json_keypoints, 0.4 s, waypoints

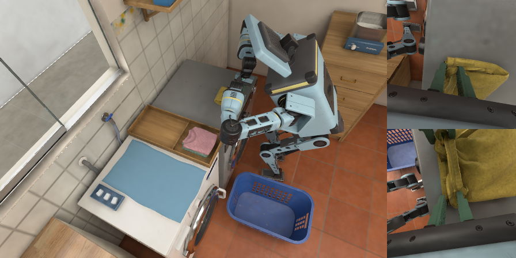R 361 -16 880, 14 26 -96, 99 -12 11, 22. L 382 96 883, 8 -26 -96, 99 -12 11, 22. Base. Camera 244 1070 2023, 24 -53 -82, -95 -28 -10
{"right": {"points": [344.7, -47.4, 994.7, 340.3, -13.4, 877.8, 381.8, -18.4, 882.3]}, "left": {"points": [372.8, 126.5, 998.6, 402.7, 93.0, 885.4, 361.2, 98.2, 880.7]}, "base": [0.0, 0.0, 0.000]}

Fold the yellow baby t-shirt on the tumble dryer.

{"right": {"points": [334.0, -46.1, 993.6, 321.4, -11.7, 877.1, 366.0, -17.2, 879.4]}, "left": {"points": [361.9, 127.6, 997.4, 387.0, 95.0, 882.4, 342.3, 100.7, 879.9]}, "base": [-0.1, -0.1, 0.000]}
